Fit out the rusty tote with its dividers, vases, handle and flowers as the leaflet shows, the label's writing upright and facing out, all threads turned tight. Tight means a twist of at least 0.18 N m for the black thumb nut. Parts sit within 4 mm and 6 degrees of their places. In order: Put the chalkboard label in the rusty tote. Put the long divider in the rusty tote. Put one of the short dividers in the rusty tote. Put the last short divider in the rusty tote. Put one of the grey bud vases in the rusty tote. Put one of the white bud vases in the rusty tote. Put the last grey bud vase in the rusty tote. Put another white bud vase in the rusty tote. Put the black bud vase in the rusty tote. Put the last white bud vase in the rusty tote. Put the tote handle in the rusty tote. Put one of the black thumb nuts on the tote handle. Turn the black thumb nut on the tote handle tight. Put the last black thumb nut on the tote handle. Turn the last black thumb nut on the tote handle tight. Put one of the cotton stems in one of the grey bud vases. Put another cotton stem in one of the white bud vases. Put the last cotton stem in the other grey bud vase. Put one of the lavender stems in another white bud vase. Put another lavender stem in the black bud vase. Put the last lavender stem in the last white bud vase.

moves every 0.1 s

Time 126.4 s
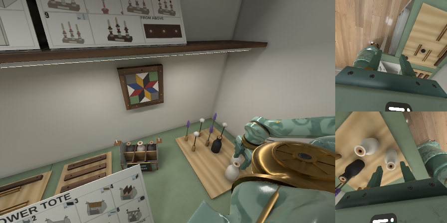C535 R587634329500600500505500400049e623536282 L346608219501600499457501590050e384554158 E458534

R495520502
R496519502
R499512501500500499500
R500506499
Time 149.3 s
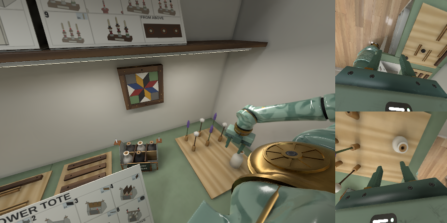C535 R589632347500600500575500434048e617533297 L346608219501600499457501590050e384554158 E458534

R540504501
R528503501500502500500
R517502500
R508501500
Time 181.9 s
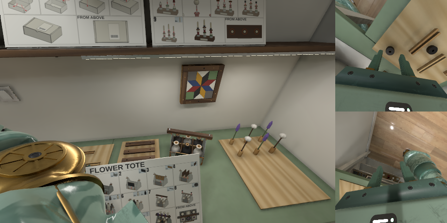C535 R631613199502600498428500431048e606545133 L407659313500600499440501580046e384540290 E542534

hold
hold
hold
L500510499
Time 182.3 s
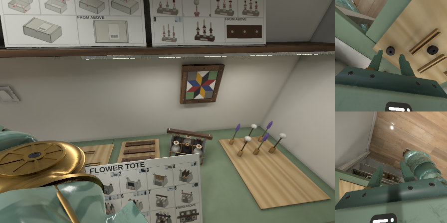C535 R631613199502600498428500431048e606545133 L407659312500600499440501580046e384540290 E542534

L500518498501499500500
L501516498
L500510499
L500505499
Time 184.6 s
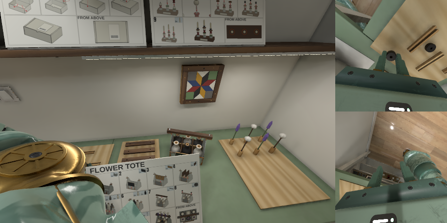C535 R631613199502600498428500431048e606545133 L407657317500600500440500580026e384540291 E542534

L505476543500505500500
L516476543500505500500
L525476538500505500500
L531475533500505500500
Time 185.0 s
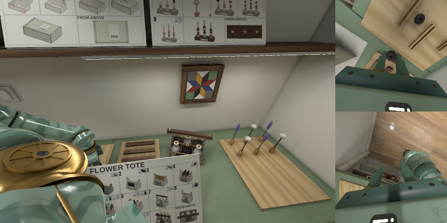C535 R631613199502600498428500431048e606545133 L414647334500600500447500585026e387537296 E542534

L536476530501505500500e506505514
L538477528501505500500e506508514
L540477526500505500500
L542477524500505500500
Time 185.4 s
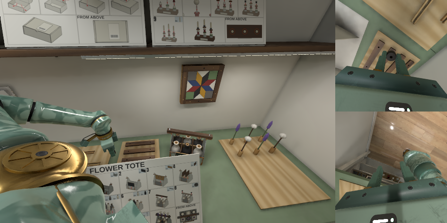C535 R631613199502600498428500431048e607545133 L428638345500600500452500588026e390539303 E542534

L543478523500505500500
L543478522500505500500
L544478521500505500500
L544479519500504500500
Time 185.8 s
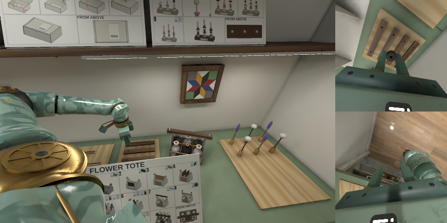C535 R631613199502600498428500431048e606545133 L449627356500600500460500592026e396544314 E542534

L545480519501504500500
L545480518501505500500
L546480517500505499500
L546480517500505499500
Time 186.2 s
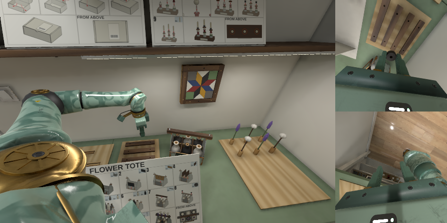C535 R631613199502600498428500431048e606545133 L469619364500600500467500594026e407550325 E542534

L547481517500505500500e535509525
L547482516501505500500e540505525
L548482515501505500500
L547484514500505500500
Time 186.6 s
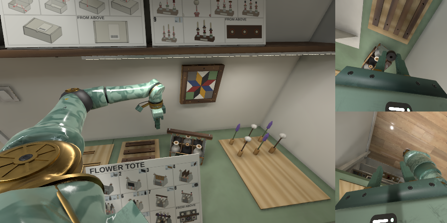C535 R631613199502600498428500431048e606545133 L489612371500600500474500597026e424554336 E542534

L542488513500504500500
L535492510501503500500
L523496506501503500500
L513499503
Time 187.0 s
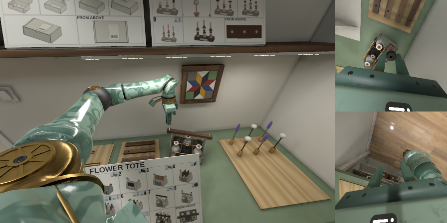C535 R631613199502600498428500431048e606545133 L502609375499600500479500598026e438554341 E542534

L505501502
L502500501
L501500500
hold
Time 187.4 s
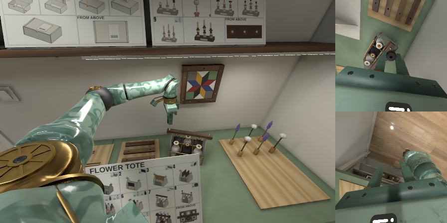C535 R631613199502600498428500431048e606545133 L504609376500600501479499598026e440554342 E542534

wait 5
L499499500
hold
hold
hold
L500507499
L500515499
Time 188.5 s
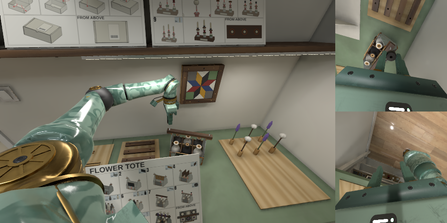C535 R631613199502600498428500431048e606545133 L504610376500600501479499598026e440555342 E542534

L500518499
L500517499500500500500
L500514499
L500510499
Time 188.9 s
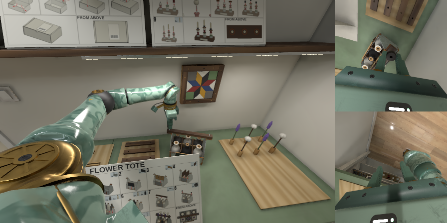C535 R631613199502600498428500431048e606545133 L504617375499600500479500598026e441558341 E542534

L499507499
L499505500
L499503500
hold
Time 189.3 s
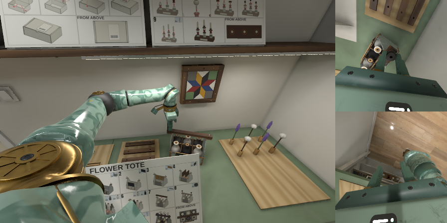C535 R631613199502600498428500431048e606545133 L504620375500600500479500598026e441559341 E542534

L500500500500500501500
hold
hold
hold
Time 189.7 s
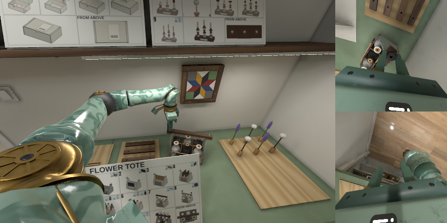C535 R631613199502600498428500431048e606545133 L504620375499600500479499598026e441559341 E542534

L499500499500519500500
L499500500500539500500
L499500500500546500500
L499500500499547500500
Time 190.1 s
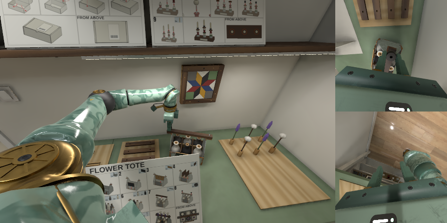C535 R631613199502600498428500431048e606545133 L504621375499600500524500597026e441558341 E542534

L499501500499547500500
L499501500500546500500
L499500500500546500500
L499500500500547500500
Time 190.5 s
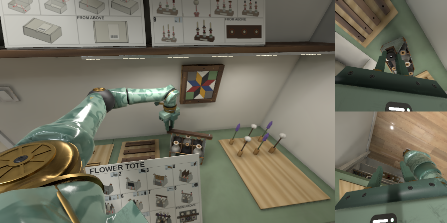C535 R631613199502600498428500431048e606545133 L503621375499600499580501559026e441556342 E542534

L499500500500547500500
L499500500500546500500
L499500500500546500500
L499500500500540500510
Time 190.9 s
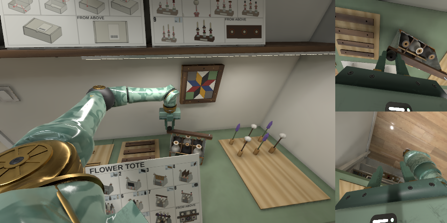C535 R631613199502600498428500431048e606545133 L503621375499600499600501494026e441554342 E542534

L499499500500505500509
L500499500500467500500
L500499500500448500500
L500500500500444500500
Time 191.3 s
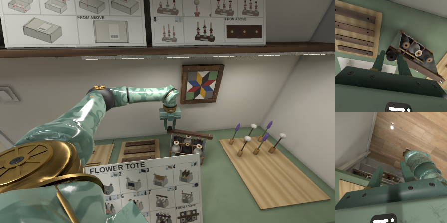C535 R631613199502600498428500431048e606545133 L503621375499600499598501522035e441554342 E542534

L500499500500445500500
L500500499500445500500
L500500500501445500500
L500500500500445500500
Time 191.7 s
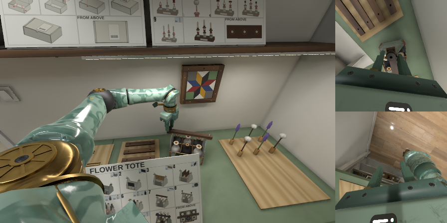C535 R631613199502600498428500431048e606545133 L503621375499600500550501587035e441557341 E542534

L500499500500445500500
L500500499500445500500
L499500500500445500500
L499500500500445500500
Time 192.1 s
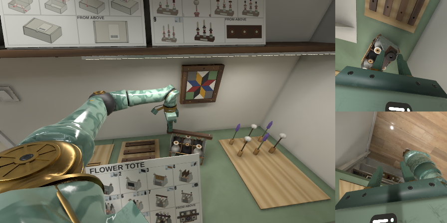C535 R631613199502600498428500431048e606545133 L504621375499600499471500596035e441559341 E542534

L500499500500445500500
L500499499500445500500
L500500500500445500500
L500500500500445500500
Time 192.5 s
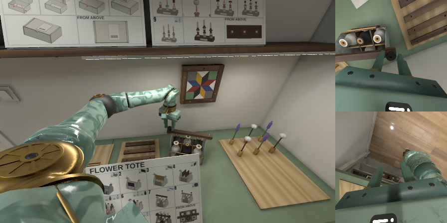C535 R631613199502600498428500431048e606545133 L504621375500600499410500543035e441562341 E542534

L500500500500445501500
L500500499500445501500
L500500499501445500500
L499500500501445500500
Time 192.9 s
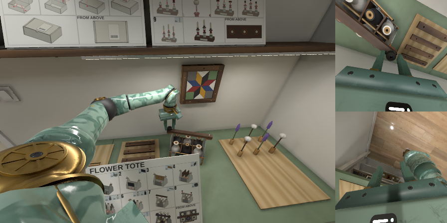C535 R631613199502600498428500431048e606545133 L504621375499600500407499463035e441565340 E542534

L499499500500445500500e502511498
L499500500500445500500
L499500500500445500500
L500500499500445500500e502504499
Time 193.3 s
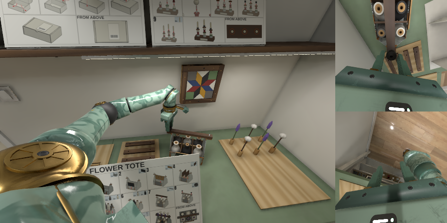C535 R631613199502600498428500431048e606545133 L503621376499600500464500407035e442569339 E542534

L500500499500445501500
L500499500500445500500e502499501
L500500500500445500500
L499500500500449500500
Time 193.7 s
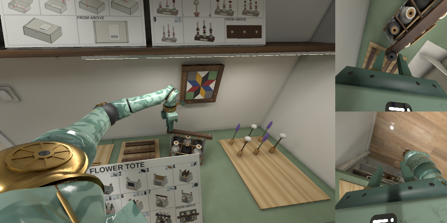C535 R631613199502600498428500431048e606545133 L504621376499600500534501406035e442570339 E542534

L499500499500468500500
L500500499500488500500
L500499500
hold
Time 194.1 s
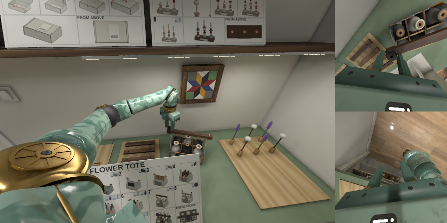C535 R631613199502600498428500431048e606545133 L503621375498600500568501426035e443571339 E542534

L500499500500505500465
L500500500500523500500
L500500501500543500500
L500500501500554500500
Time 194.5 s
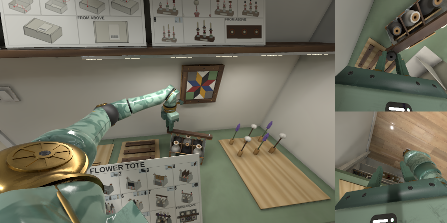C535 R631613199502600498428500431048e606545133 L504621376498600500540500408026e443570339 E542534

L500500501500556500500
L500500501500555500500
L500500501500555500500
L500499500500555500500
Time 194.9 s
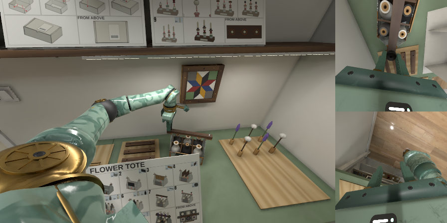C535 R631613199502600498428500431048e607545133 L504621376499600500460500408026e442566340 E542534

L500499500500555500500
L500499500500555500500
L500499500500555500500
L500499500500555500500
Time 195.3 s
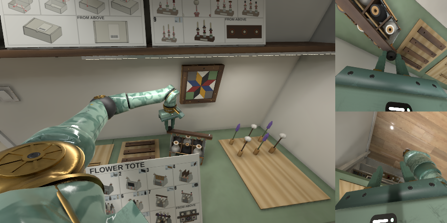C535 R631613199502600498428500431048e606545133 L504621376499600500406499467026e441562341 E542534

L500499500500555500500
L500499500499555500500
L500499500499555500500
L500499500500555500500
